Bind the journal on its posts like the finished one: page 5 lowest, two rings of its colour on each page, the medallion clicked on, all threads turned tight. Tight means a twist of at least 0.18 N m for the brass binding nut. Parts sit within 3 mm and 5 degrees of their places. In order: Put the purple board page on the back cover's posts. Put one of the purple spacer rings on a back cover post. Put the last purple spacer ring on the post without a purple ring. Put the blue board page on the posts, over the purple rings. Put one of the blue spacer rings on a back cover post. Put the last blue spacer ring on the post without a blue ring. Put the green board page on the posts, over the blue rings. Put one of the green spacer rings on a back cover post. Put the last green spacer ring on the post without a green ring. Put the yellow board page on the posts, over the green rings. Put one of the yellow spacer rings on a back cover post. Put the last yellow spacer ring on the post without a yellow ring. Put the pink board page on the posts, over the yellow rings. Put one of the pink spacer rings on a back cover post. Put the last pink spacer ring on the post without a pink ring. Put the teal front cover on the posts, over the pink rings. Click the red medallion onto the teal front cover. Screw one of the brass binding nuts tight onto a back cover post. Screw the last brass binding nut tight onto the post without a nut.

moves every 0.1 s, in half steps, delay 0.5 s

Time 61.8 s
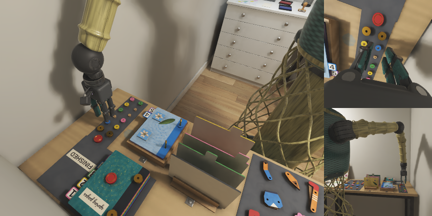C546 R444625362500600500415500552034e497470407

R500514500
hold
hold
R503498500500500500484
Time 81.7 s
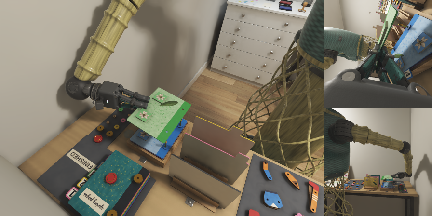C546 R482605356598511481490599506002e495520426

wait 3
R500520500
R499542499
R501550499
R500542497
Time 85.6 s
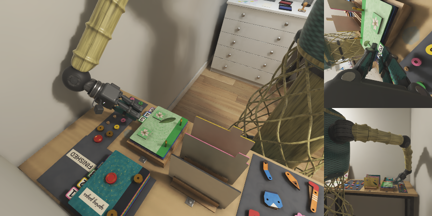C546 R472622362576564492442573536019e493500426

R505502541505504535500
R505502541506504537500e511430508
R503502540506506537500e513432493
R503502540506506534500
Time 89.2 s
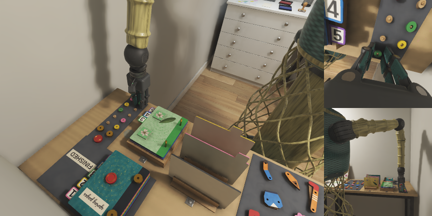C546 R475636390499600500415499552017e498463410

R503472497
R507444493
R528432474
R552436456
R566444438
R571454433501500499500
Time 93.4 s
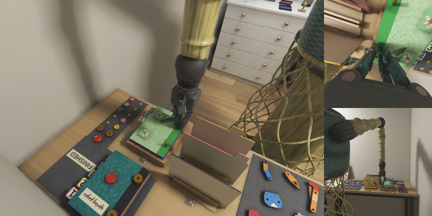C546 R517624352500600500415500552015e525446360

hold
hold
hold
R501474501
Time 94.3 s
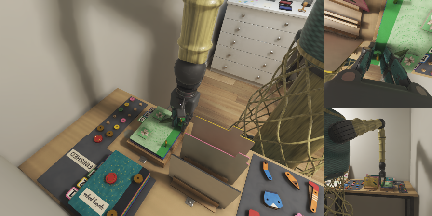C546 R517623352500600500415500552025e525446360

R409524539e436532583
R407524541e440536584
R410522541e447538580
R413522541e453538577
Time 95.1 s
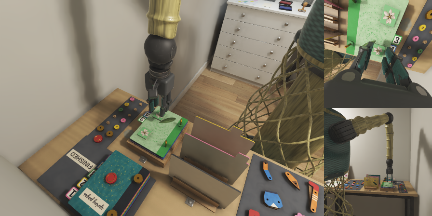C546 R491616363500600500415500552034e512442389

R417520536
R428516531
R448512522
R466508515
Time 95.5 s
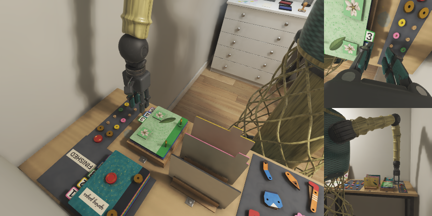C546 R471621371500600500415500552034e503452405

R484502504
R497500500
hold
hold
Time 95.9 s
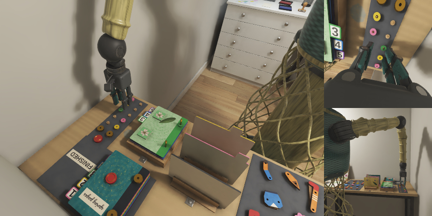C546 R456624378500600500415500552034e498461416

hold
R501518499500500500493
R503536497
R501542499
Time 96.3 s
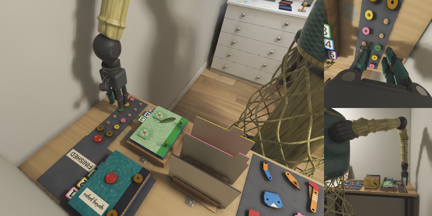C546 R454625379500600500415500552034e498462417

R499534499
R501530499
R501522499
R503514500
hold
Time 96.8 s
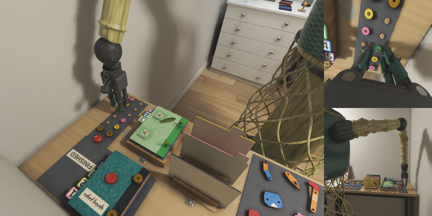C546 R454630379500600500415500552027e497467416

hold
R500498500500500500485
hold
hold
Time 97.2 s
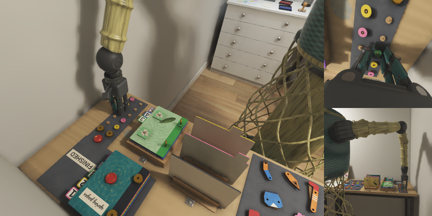C546 R454636379500600500415500552027e496472415

hold
hold
R501500499500500500496
hold
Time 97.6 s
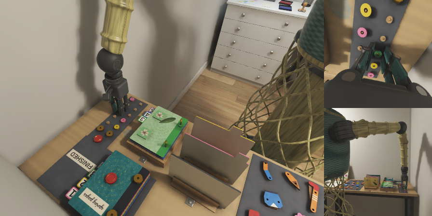C546 R454636379500600500415500552018e496472415

hold
R503472497
R508446491
R528438469
R554450444e521446459
R567460428
R571466424
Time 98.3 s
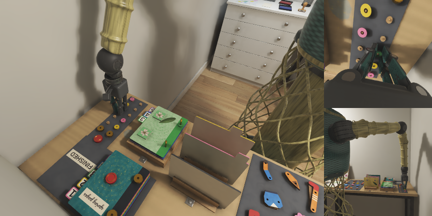C546 R454634379500600500415500552015e496470415

R571468421
R571470424
R571470424
R573472423
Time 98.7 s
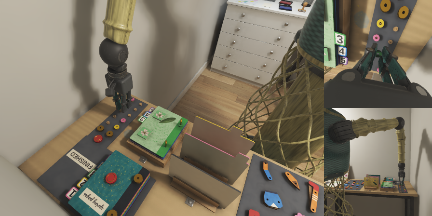C546 R464623368500600500415500552015e501457406

R573470423
R570470426
R566472430
R560476436
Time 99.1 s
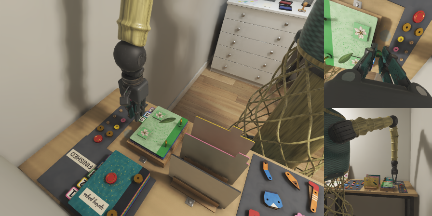C546 R479617352500600500415500552015e509449390

R545482451
R529488470
R514494486
hold
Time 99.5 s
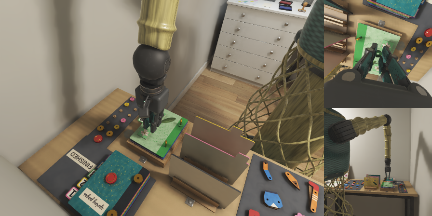C546 R494611336500600500415500552015e519442374

hold
hold
hold
hold
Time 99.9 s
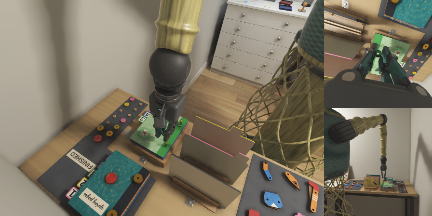C546 R501608328500600500415500552015e524439368

R500500500
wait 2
R504522499
R507542498
R504544499
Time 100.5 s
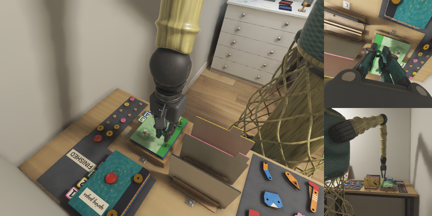C546 R501608328500600500415500552015e523439368

R501530499
R503522500
R501520501
R500512500
hold
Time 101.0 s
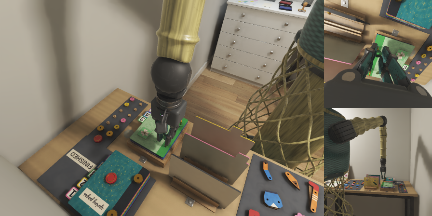C546 R502615328500600500415500552015e522444365

hold
hold
hold
R500516500
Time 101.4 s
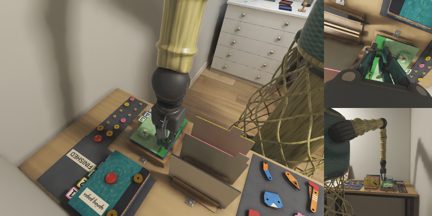C546 R502619328500600500415500552015e522448364

R500532500
R500534500
R500522500
R503510500
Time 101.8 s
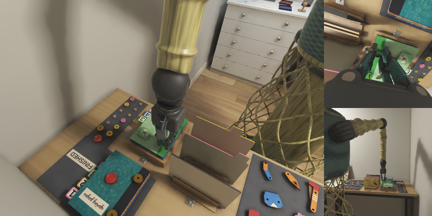C546 R502619328500600500415500552015e522448364

R503504500500500500510
R500500500
hold
hold
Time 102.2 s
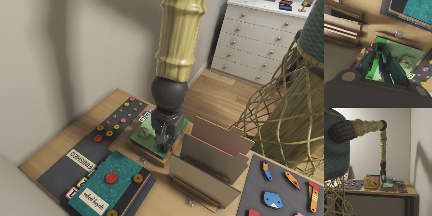C546 R502625328500600500415500552015e521453362

hold
hold
hold
R500472500e500476514
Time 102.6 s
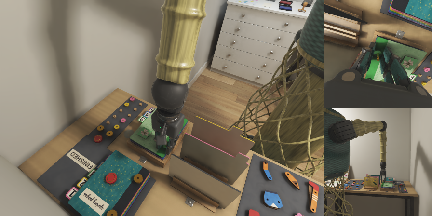C546 R502625328500600500415500552025e521454361

R503442500500498500511e506448525
R510418501501490501500e519428524
R521412501504480501500
R530416501507470501500
R534426502510466501500
R535432501510464501500
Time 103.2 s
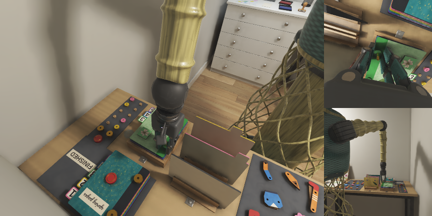C546 R502621328500600500415500552026e521448364

R537438502510464501500
R537452502510464501500
R537466502510462501500
R534478502510462501500
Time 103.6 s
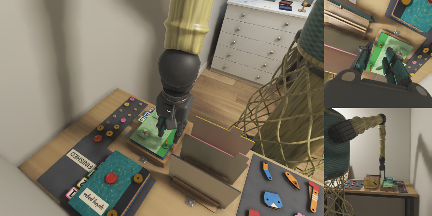C546 R507603329498600504407497537036e529432366

R534484502510464501500
R537488502510464501500
R537488502509464503500
R534486502509464503500e530484484
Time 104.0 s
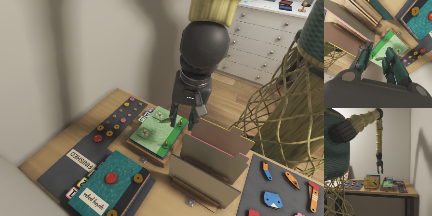C546 R515591329495599510401494510036e538422365

R535486501508464500500e525486488
R535488504508464500500e516488498
R535488504510464501500e499492510
R537488502510464501500e485496521
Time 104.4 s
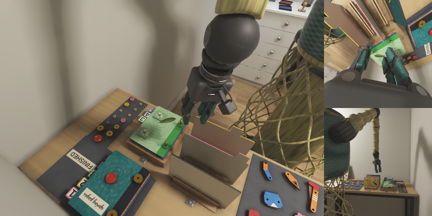C546 R522588330490598515402493482036e546418360

R534488502509464503500e480498523
R535488504509464503500e497494509
R535486504510464501500e501494504
R537486502510464501500e496496510
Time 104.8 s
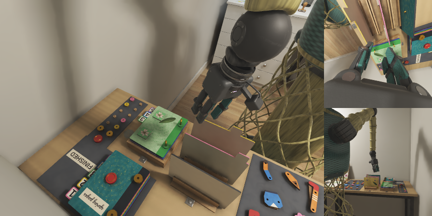C546 R530585330484597517411493455036e549415359

R534488500507464501500e501496504
R528490502507470501500e497498506
R523492503507478501500e482506513
R513496501503488500500e480506514
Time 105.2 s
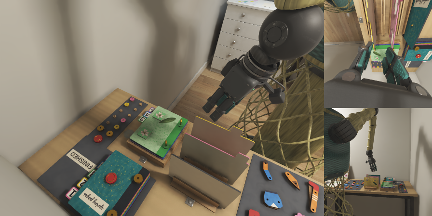C546 R537582331477596519426496432036e548414362

hold
hold
R501500499
hold
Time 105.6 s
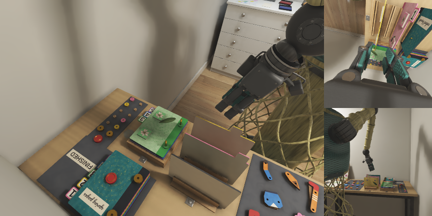C546 R544580331471594518445499417036e546414364

hold
hold
R506528497500500500483
R510558496e474556469
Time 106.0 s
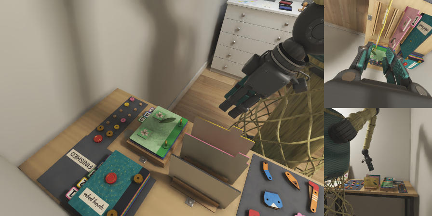C546 R545580332471594518448500415036e545414364

R511576494e452580472
R510578496501500499500e440588484
R507572498e442586491
R504564501e460572486
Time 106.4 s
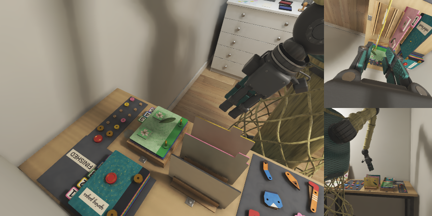C546 R546582331471594518448500415036e545416362

R501554501e483552478
R501542499e495536479
R501522499e498518490
Re500506497
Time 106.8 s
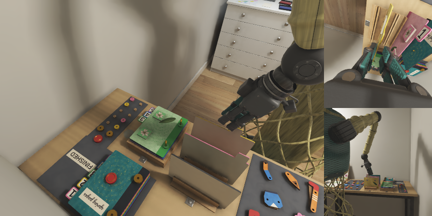C546 R548598330472594519447501415019e534434358

hold
R500500500500498500481
hold
hold
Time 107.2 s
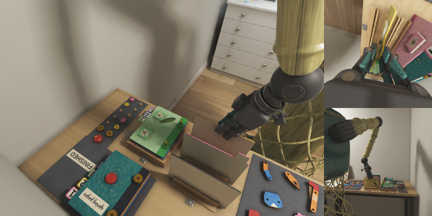C546 R548607330471594519448501415019e531443354

R500498500
R503498503500500500500
hold
hold
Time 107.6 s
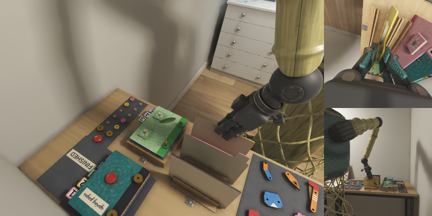C546 R548607330471594518448501414003e531443354

hold
R501470501
R501438501e505448532
R501412501e508428549
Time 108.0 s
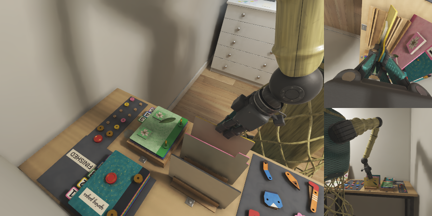C546 R548607330471594517448499415002e532442354

R497402503501500499500e509422562
R479406507501506493500e490432585
R459424513504512484500e462458605
R438458523505518477500e435498615
